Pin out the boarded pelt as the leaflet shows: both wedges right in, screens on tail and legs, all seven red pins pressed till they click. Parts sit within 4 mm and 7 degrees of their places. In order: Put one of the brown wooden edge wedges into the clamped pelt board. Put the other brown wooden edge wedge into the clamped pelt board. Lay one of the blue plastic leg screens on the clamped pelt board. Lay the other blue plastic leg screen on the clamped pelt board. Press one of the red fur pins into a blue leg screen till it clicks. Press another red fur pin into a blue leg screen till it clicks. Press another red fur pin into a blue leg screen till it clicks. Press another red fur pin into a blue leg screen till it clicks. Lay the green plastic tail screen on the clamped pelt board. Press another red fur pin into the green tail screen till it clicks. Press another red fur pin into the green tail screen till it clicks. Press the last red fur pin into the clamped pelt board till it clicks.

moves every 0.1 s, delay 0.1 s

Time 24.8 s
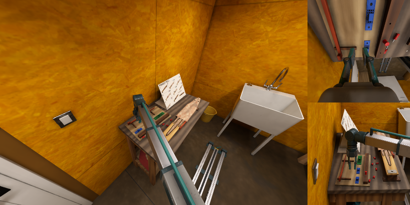C538 R460672406496600495570499429021e472617386

R437500509505502497500
R453500506504501498500
R470500504
R484500502
hold
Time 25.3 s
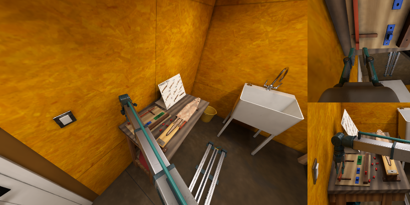C538 R443673410500600500570500429021e455618388

hold
R499500500500501500500
hold
hold
hold
R500503500500500500503
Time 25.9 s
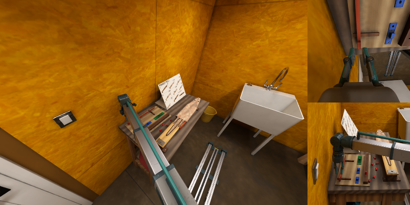C538 R442673410500600500570500428021e454618388

R500507500
R500514500
R501520501
R501523501
R501523501
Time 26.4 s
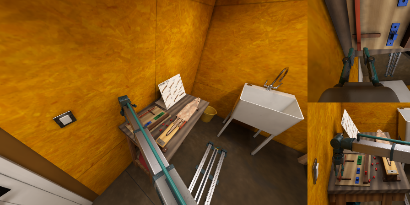C538 R442679410500600500570500428024e455622388

R500519500
R500513500
R500507500
hold
hold
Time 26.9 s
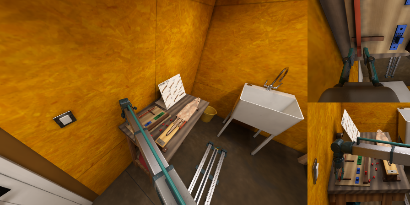C538 R441683409500600500568500427024e453626387

hold
hold
R500500500500501500476
hold
hold
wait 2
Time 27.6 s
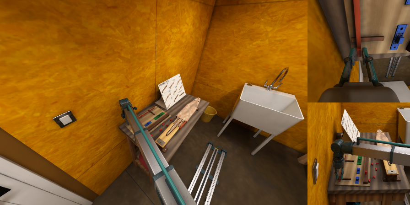C538 R441683409500600500568500426012e453626387

hold
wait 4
R500499500
R500497500
R500492500
R500486500
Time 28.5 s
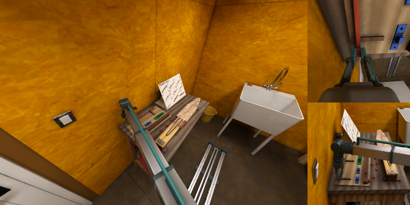C538 R441682409500600500568500426011e453626387

R502480498
R506477494
R515477486500499500500
R525480476500498500500
R537484465
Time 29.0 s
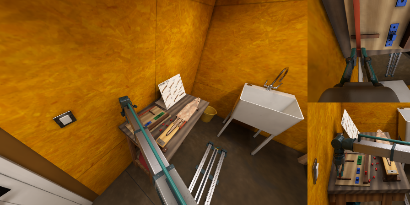C538 R444675407500600500568500427011e457618383

R548489455500497500500
R557493447500497500500
R561495443500497500500
R562496441499497500500
R563496441499497499500
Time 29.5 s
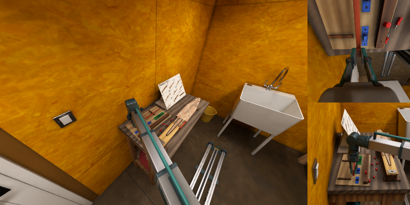C538 R463671388499600500571501429011e476615363

R562496442499496499500
R562496442
R558498446500497500500
R552501451500497500500
R542506462
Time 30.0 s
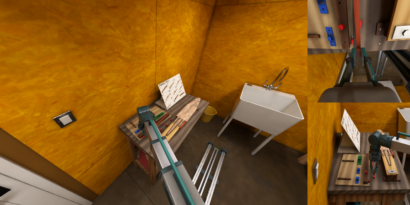C538 R486669366499600500574500432011e498615341

R531509473
R521510484
R512509491
R506506496
hold
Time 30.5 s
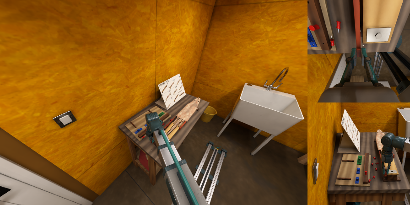C538 R496672357499600500575500434011e505617333

hold
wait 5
R501500501
R502501503
R504501504
R505501505
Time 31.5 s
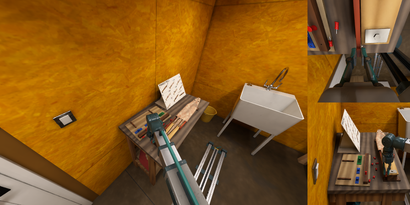C538 R499674359499600500576500435011e508619336

R505500506
R505500506
R505500506
R505500506
R505500506
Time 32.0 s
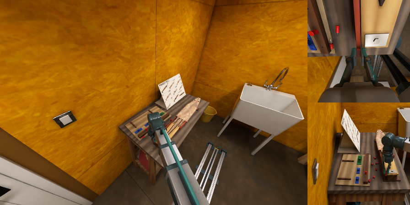C538 R499673359499600500575500434011e507618335

hold
hold
R501500501
hold
hold
R503500503
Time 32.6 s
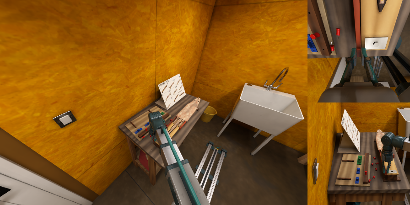C538 R503675362499600500576500435011e511619339

R506500507
R513500515
R519500523
R526500530
R530500535
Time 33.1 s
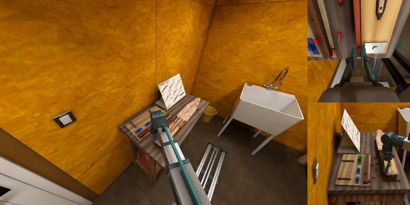C538 R507675367499600499576500435011e515619345

R533500539
R534501540
R535501541
R536501541
R535501541501500499500
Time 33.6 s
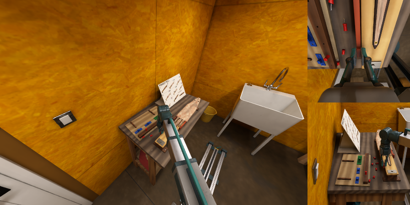C538 R516674378499600499575500434011e521618354

R535501540
R533501538
R531501535
R528501532
R524501528
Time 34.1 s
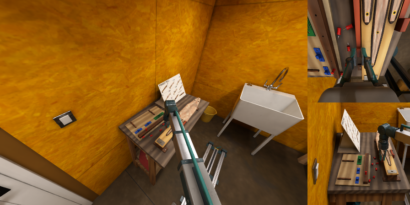C538 R531674394500600500575500434011e534619371

R520501523
R516500519
R512500514
R509500510
hold
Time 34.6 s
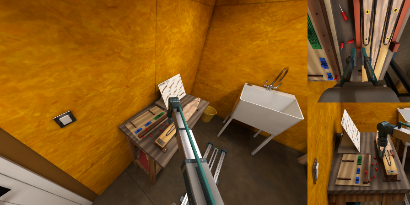C538 R538674403500600500575500434011e539619378

hold
hold
hold
R500500500500500500510
R500500500500500500507
hold
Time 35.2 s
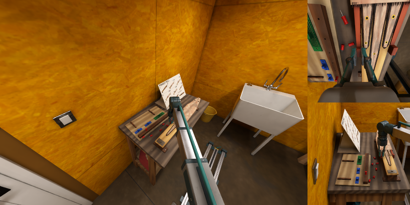C538 R539674403500600500575500434011e540619378

hold
hold
R500497500
R499494500
R498487500
R495481501
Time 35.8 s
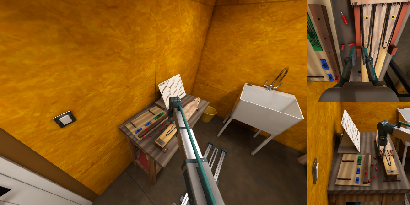C538 R539674403500600500575500434018e540618378

R485476502
R473476504
R455480507500501500500
R440486509500502500500
R427494510500502500500
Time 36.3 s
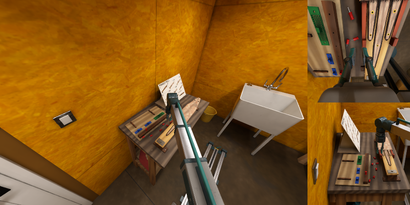C538 R530665405500600500575500433018e529610381

R421500511500502500500
R420510511500502500500
R424519511500502500500
R433528509500502500500
R444532507500502501500
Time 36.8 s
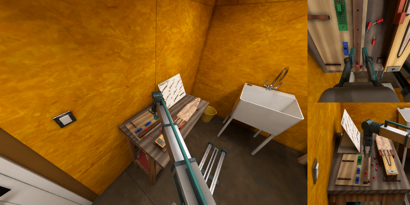C538 R501669412501600500574500433018e505615388

R459528505
R473522504500501501500
R485514502
hold
R497503500
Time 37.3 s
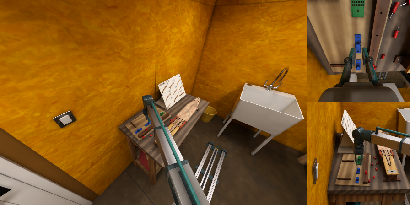C538 R487677412500600500571500430018e494621388

hold
hold
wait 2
R500503500500501500506
R500507500
R500514500500502500500
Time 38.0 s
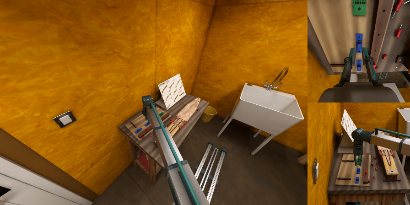C538 R486677412500600500571500430019e493622388

R500520500500503500500
R500523499
R500522499500502500500
R500518499
R500513500500501500500
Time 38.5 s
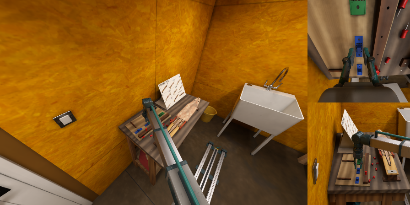C538 R486685411500600500569500428024e493629387

R500508500
hold
hold
hold
hold
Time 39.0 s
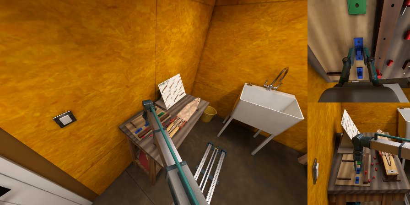C538 R486688411500600500569500427024e493630388

R500500500500500500476
hold
hold
hold
hold
hold
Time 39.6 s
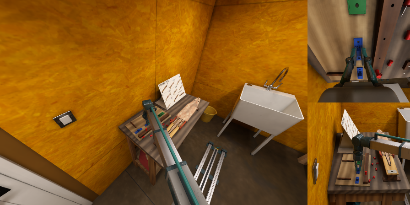C538 R487689414500600500570500428011e495631390

R500498500
R500496500
R500491500
R500485500
R503479500
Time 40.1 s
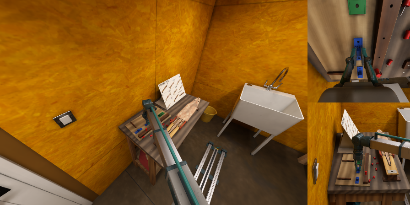C538 R486685411500600500569500427011e493628387

R509473500
R521469500500499500500
R535466500
R550467499500498500500
R564471499500497500500
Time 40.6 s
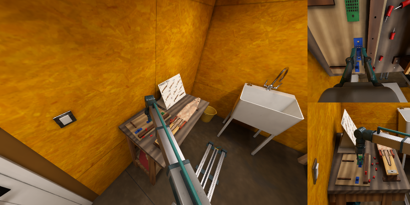C538 R494676414500600500570500429011e499622390

R575477499500497500500
R582484499500497500500
R586491499500497499500
R587495499500496499500
R584498499500496499500
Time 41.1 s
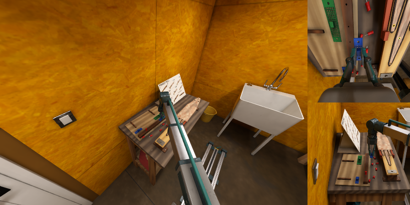C538 R526667411500600500572500431011e529613386

R577499499
R563500499500497500500
R547500499
R530500499
hold
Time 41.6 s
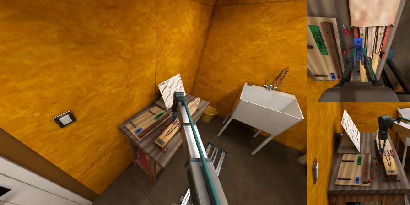C538 R549667410499600500575501434011e547612385

R507500500
hold
hold
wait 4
R500502500
R500505500
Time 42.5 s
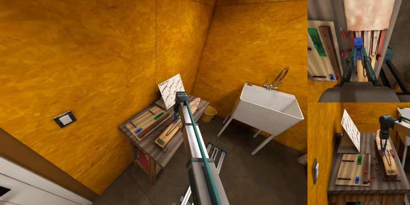C538 R551667410500600500575500434011e551612385

R500509500
R499513499
R499514499
R499514499
R500511500
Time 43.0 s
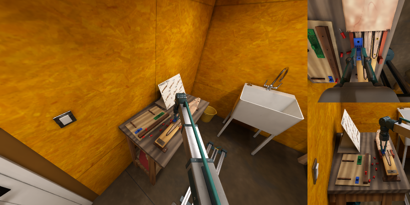C538 R551672410500600500575500434011e551616385

R500508500
hold
R500502500
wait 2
R500500500500500500510
R500500500500500500507
